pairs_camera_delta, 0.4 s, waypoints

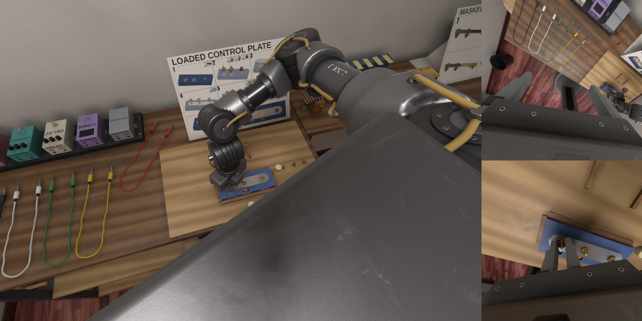R -36 79 752, 0 49 87, 67 -65 37, 15. L -519 -59 319, 0 50 87, 81 -51 29, 110. Head -36 60. Camera 747, 0 -50 -87

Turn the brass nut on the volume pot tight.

R: position x=+0 y=+0 z=+0 grip=+15 | L: position x=+0 y=+0 z=+0 rotation rx=+0.0 ry=+0.0 rz=-0.1
